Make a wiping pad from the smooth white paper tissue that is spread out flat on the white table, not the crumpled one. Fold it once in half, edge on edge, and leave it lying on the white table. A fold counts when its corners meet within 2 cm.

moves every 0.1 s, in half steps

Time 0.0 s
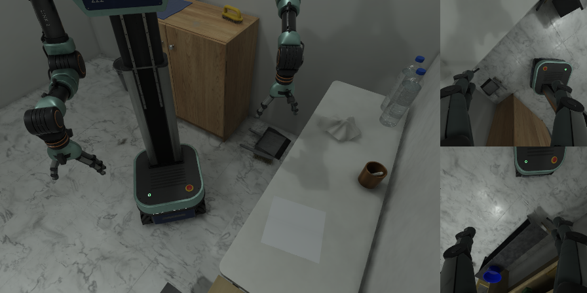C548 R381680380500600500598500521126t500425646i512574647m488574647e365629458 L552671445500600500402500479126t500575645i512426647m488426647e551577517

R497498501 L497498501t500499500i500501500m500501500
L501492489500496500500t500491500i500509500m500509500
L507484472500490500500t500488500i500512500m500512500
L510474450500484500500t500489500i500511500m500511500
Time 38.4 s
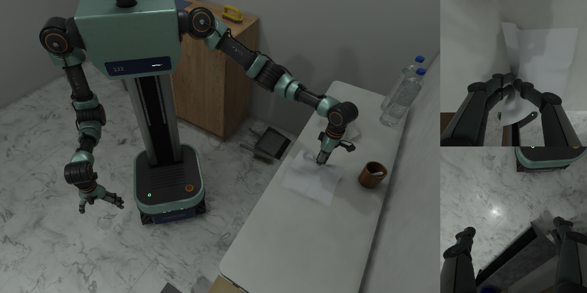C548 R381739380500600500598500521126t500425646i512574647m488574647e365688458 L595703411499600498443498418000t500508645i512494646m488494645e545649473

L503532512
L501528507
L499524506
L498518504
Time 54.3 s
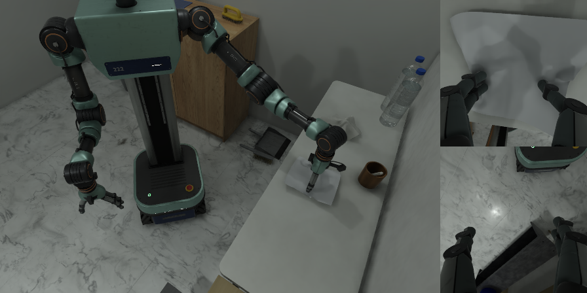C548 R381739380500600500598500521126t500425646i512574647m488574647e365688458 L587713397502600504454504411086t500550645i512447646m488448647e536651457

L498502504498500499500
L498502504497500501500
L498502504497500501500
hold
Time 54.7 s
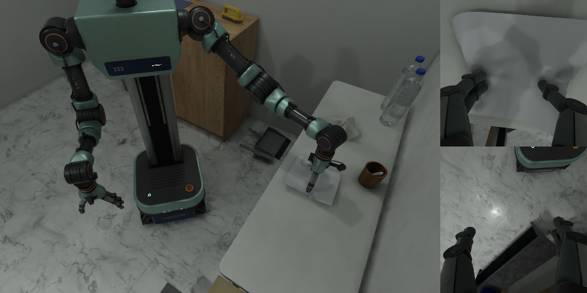C548 R381739380500600500598500521126t500425646i512574647m488574647e365688458 L587713397501600502454502411086t500550645i512447646m488448647e536652458

hold
L497500501
hold
Li500492500m500491500
Li500493500m500492500
Li500492500m500491500
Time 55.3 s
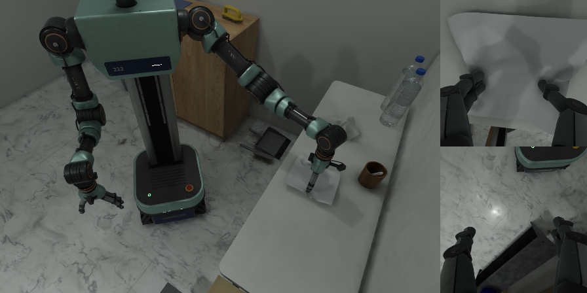C548 R381739380500600500598500521126t500425646i512574647m488574647e365688458 L587713397501600502454502411091t500550645i512442647m488442647e536652458

Li500493500m500492499
Li500493500m500492499
Li500493499m500493499
Li500493499m500494499
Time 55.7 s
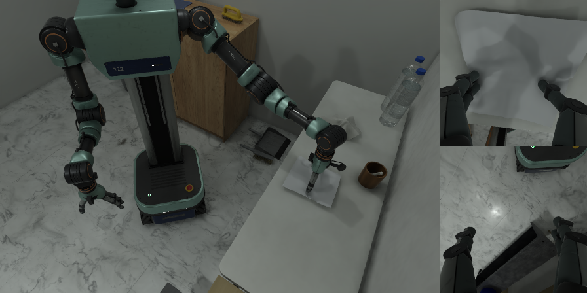C548 R381739380500600500598500521126t500425646i512574647m488574647e365688458 L587713397501600501454502411100t500551645i512434646m488433646e536652458

Li500493499m500494499
Li500494499m500494499
Lt500498500i500494499m500495499
Li500494499m500495499
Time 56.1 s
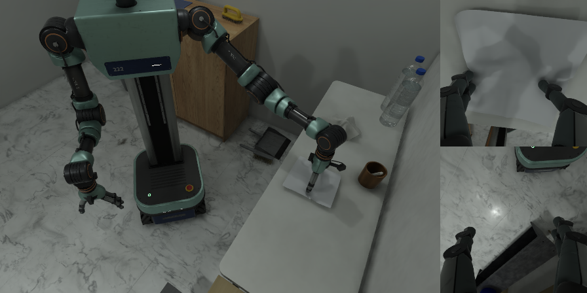C548 R381739380500600500598500521126t500425646i512574647m488574647e365688458 L587713397501600501454502411108t500551645i512427645m488427645e536652458

Lt500497500i500494499m500495499
Lt500497500i500494498m500495499
Lt500497500m500495499
Lt500497500
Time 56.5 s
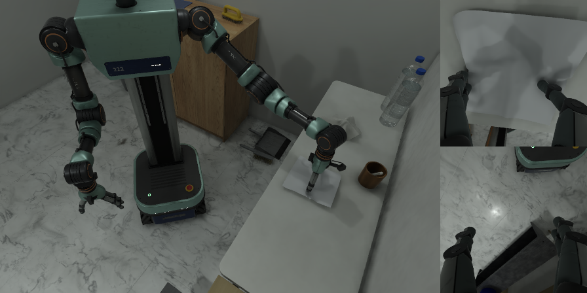C548 R381739380500600500598500521126t500425646i512574647m488574647e365688458 L587713397501600501454502411114t500549645i512418643m488419644e536652458

Lm500498499
Lt500497500
hold
hold
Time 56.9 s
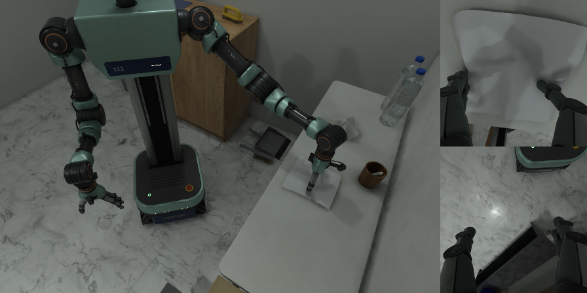C548 R381739380500600500598500521126t500425646i512574647m488574647e365688458 L587713397501600501454502411113t500548645i512418643m488417643e536652458

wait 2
L498496504
L498490504
L496478503
L497468501
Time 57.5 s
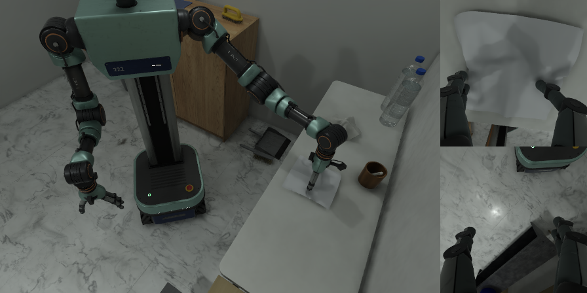C548 R381739380500600500598500521126t500425646i512574647m488574647e365688458 L587712397501600502454502411112t500546645i512418643m488417643e537652459

L497462501
L497458501
L496472503
hold
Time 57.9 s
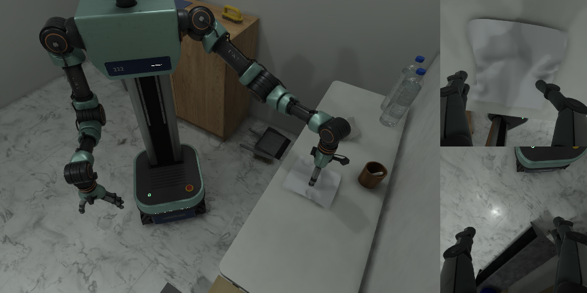C548 R381739380500600500598500521126t500425646i512574647m488574647e365688458 L587705397502600502454502411112t500546645i512418643m488417643e538651460

hold
L499498502
L499494502t500511501i500513504m500513504
L500480500500502500500t500504501i500520504m500521504
L501466498499504502500
